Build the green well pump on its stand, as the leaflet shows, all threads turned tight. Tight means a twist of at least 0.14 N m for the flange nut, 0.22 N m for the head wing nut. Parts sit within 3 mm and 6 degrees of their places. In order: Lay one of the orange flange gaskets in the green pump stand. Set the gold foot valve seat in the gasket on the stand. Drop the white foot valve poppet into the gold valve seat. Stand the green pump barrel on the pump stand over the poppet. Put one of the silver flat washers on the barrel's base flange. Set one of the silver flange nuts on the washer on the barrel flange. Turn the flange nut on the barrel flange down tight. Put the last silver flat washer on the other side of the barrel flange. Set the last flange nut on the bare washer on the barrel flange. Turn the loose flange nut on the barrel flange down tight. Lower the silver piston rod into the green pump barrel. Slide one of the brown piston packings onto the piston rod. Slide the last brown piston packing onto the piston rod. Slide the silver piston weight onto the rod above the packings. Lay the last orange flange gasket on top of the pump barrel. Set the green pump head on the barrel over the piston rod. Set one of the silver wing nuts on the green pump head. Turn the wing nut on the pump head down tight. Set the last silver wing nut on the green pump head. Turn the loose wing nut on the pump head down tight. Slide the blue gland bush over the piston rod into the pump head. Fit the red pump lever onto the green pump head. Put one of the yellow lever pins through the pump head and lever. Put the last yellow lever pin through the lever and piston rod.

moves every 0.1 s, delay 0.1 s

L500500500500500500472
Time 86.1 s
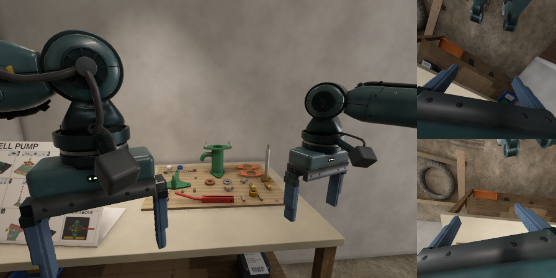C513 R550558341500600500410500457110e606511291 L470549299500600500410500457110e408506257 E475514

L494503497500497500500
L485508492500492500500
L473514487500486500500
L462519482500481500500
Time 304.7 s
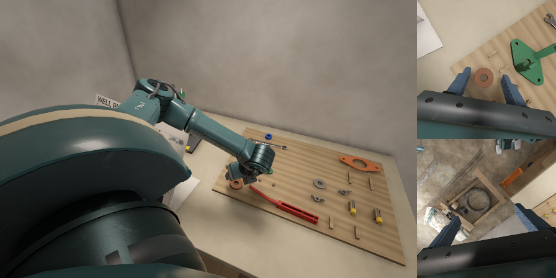C539 R623547199500600500441500581110e583500135 L524638366486587548596499529062e465558352 E554540

L499523500
L500518500
L500510500
hold
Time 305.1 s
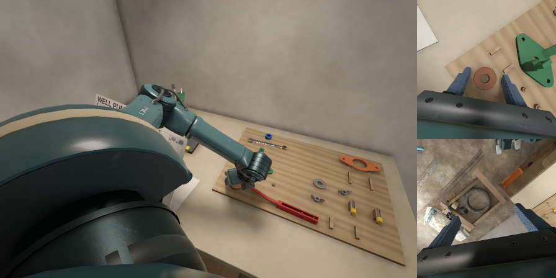C539 R623547199500600500441500581110e583500135 L523646366487587548596499529062e466561351 E554540

L500501500
L500500500500500500480
hold
hold
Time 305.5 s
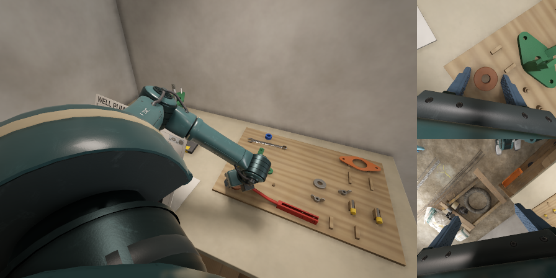C539 R623547199500600500441500581110e583500135 L523647366487587548596499529053e466561351 E554540

hold
hold
hold
L500488500
L499474501
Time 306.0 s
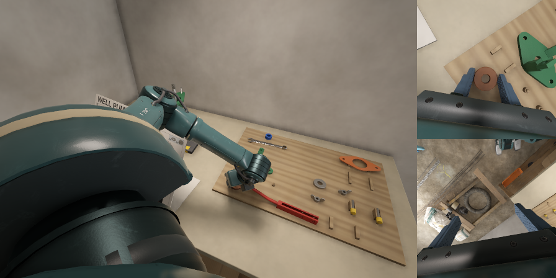C539 R623547199500600500441500581110e583500135 L523646366486587548596499529047e466560352 E554540

L495461507500498500500
L489456514500497500500
L479456526499495500500
L471462536500493501500
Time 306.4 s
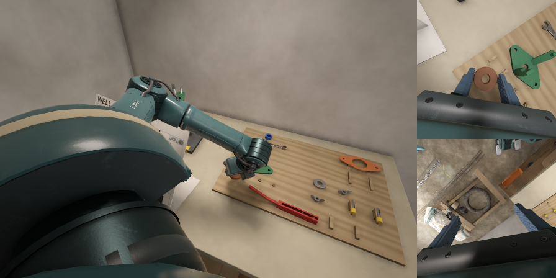C539 R623547199500600500441500581110e583500136 L520630370486587547595499532047e457552353 E554540

L466464542500491501500
L466465543500491500500
L465465544500491500500
L465466542500491500500
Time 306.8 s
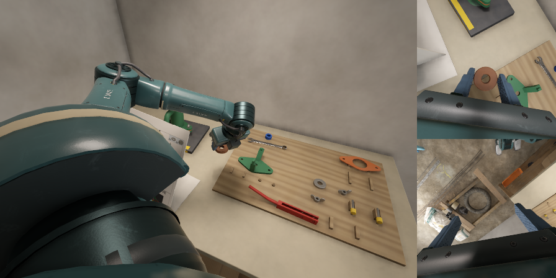C539 R623547199500600500441500581110e583500135 L506615387480587545590499543047e444545350 E554540

L465465543501491500500
L465465543501491500500
L465465543500491500500
L465465543500491500500
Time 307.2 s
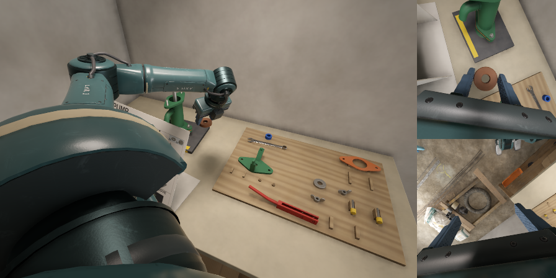C539 R623547199500600500441500581110e583500135 L491600405474587542584499554047e438542348 E554540

L466465543501492501500e501492502
L466465544501492501500
L465466544500491500500
L465471543500491500500
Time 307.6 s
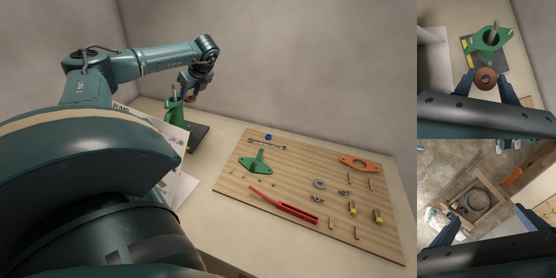C539 R623548199500600500441500581110e583500135 L476586423469587538577499564047e441540349 E554540

L467479542501492501500
L471489538501492501500
L481503525
L491513513501498501500
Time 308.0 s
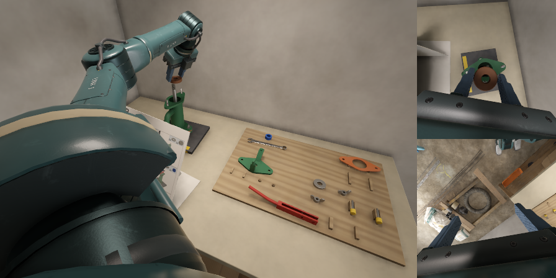C539 R623548199500600500441500581110e583500135 L463579439465588533568499573047e452538353 E554540

L497511505
L500505502501500500500
hold
hold
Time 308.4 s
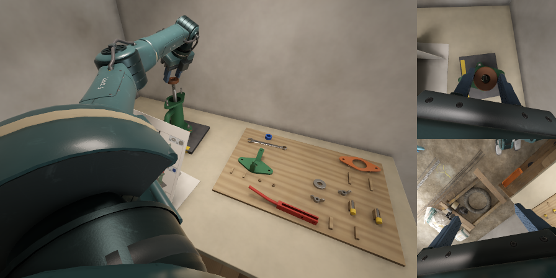C539 R623548199500600500441500581110e583500135 L461583441464587534568499573047e453539353 E554540

hold
L500502499
L501505499
L500506500500499500500
L500506500
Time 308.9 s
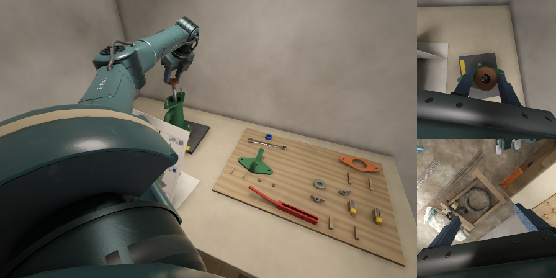C539 R623548199500600500441500581110e583500135 L462584441464587534568499573047e453540353 E554540

L500506500
L500506500
L500506500
L500506500
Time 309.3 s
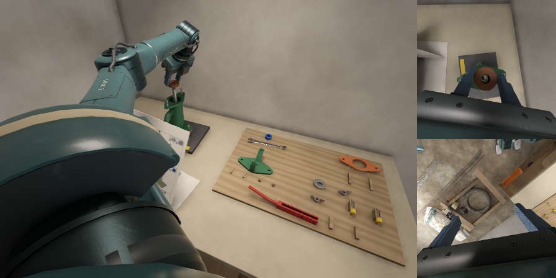C539 R623548199500600500441500581110e583500135 L461586441464587534567499574047e453541353 E554540

L500506500
L500505500
L500505500
L501506500
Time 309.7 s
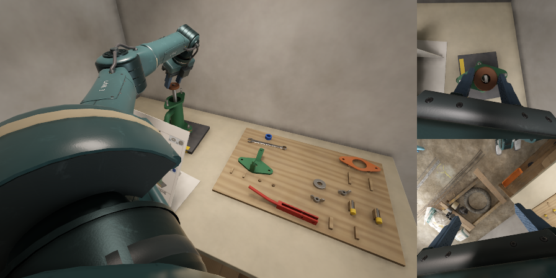C539 R623548199500600500441500581110e583500135 L461589441464587534567499574047e453542353 E554540

L500506500
L500506500
L500505500
L500506500
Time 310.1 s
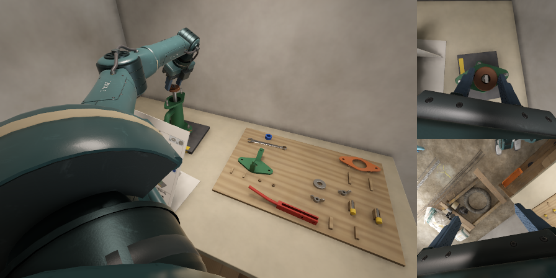C539 R623548199500600500441500581110e583500135 L461591441464587534567499574047e453542353 E554540

L500506500
L500506500
L500506500
L500506500
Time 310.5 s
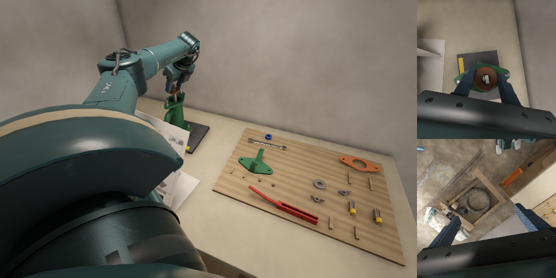C539 R623548199500600500441500581110e583500135 L462594441464587534567499574047e453543353 E554540

L500505500
L500505500
L500506500
L500506500
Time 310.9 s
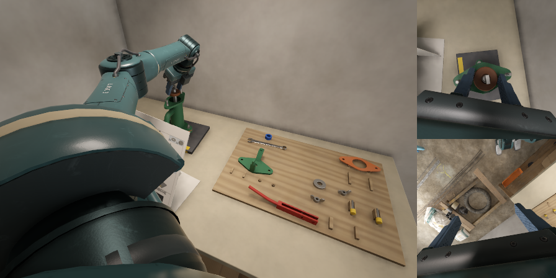C539 R623548199500600500441500581110e583500135 L462596441464587534567499574047e453544353 E554540

L500506500
L500506500
L500506500
L500506500
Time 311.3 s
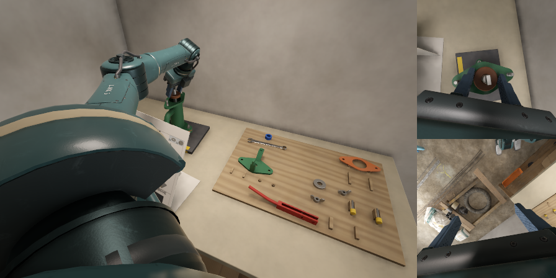C539 R623548199500600500441500581110e583500135 L462599441464587534567499574047e454545353 E554540

L500506500
L500506500
L500505500
L500505500
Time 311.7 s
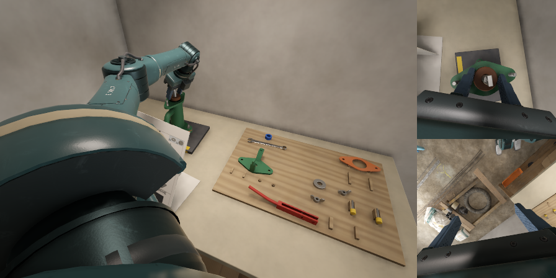C539 R623548199500600500441500581110e583500135 L461601441464587534567499574047e454546353 E554540

L500505500
hold
hold
hold
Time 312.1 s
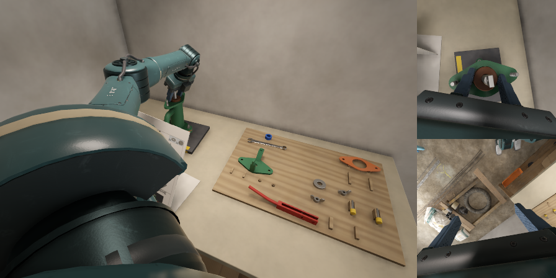C539 R623548199500600500441500581110e583500135 L462603441464587534567499574047e454546353 E554540

L500500500500500500510
L500500500500500500509
hold
hold
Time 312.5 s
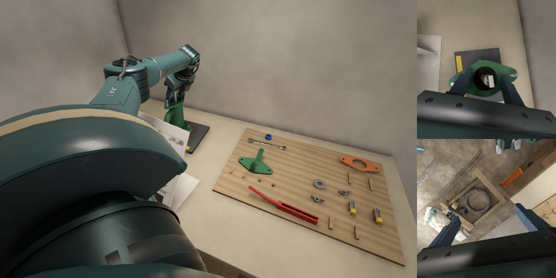C539 R623548199500600500441500581110e583500135 L462603441464587534567499574056e454546353 E554540

hold
hold
L500488500
L501474500
L502459499
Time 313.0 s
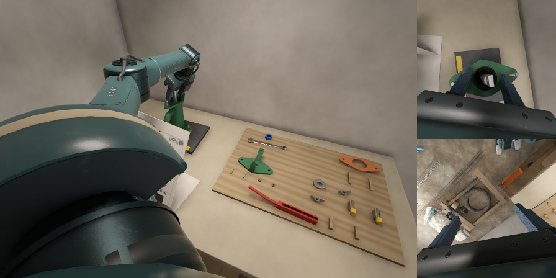C539 R623548199500600500441500581110e583500135 L461600441464587534567499574056e453544353 E554540

L506453496500502500500
Re499500500 L522463488500508500500e487485498
L540481479500514500500
L551502473500517500500
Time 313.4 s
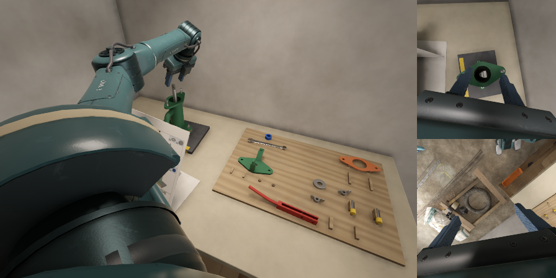C539 R623547199500600500441500581110e583500136 L468583438467587537573499569056e449539352 E554540

L554517472500517500500
L555525471499518500500
L555526471499518500500
L556525470499518500500
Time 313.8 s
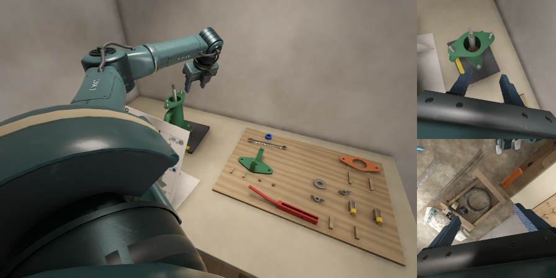C539 R623547199500600500441500581110e583500135 L490589426477587544588499548056e448541352 E554540

L555524471500518500500
L555525471500518500500
L554525471500518500500
L555524470499518499500e523505504
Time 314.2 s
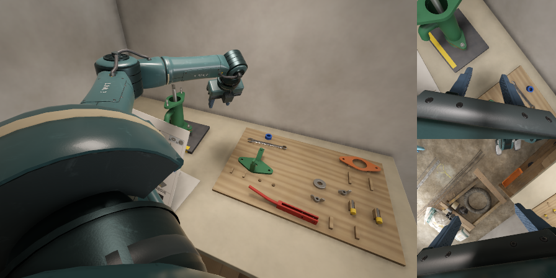C539 R623547199500600500441500581110e583500136 L514600414489587549597499524056e454545353 E554540

L555524470499518499500
L555523471500518500500
L554525470500518500500
L554524470500518500500
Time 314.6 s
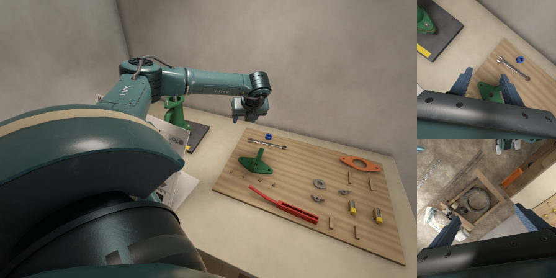C539 R623547199500600500441500581110e583500136 L537610402502587550600499498056e466548354 E554540

L554524470500518500500
L555524469500518500500
L555525469500518499500
L555524469500518499500e540511491
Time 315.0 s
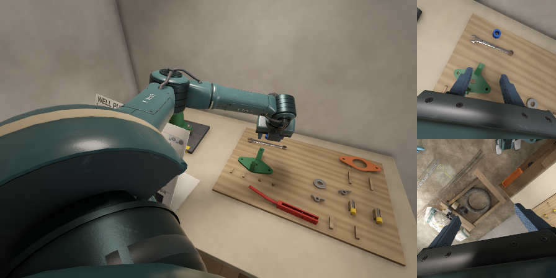C539 R623547199501600500441500581110e583500136 L560620389514587547596499472056e481554352 E554540

L554524469500518500500
L555523470500518500500
L552524470500518500500
L548521472500516499500
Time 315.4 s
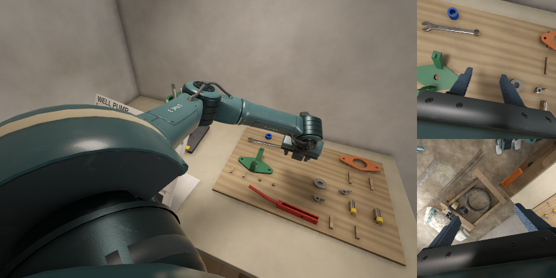C539 R623547199500600500441500581110e583500136 L583630376526587542586499448056e499559346 E554540

L542518475500514499500
L532514481500511499500
L523510486500508500500
L512506493500504500500
